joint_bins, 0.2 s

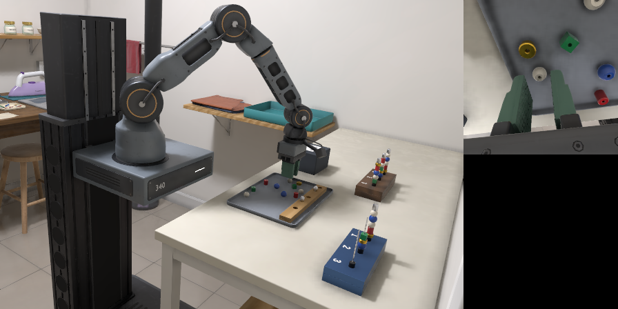R joints -47 41 102 0 38 47, 376 340 39, -1 0 -100, -1 -100 0, 24. Torso joints 495. Base. Camera 829 -760 477, -50 81 -32, 84 54 8

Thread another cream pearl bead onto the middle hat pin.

128 130 128 128 127 128 64 128 128 128 128
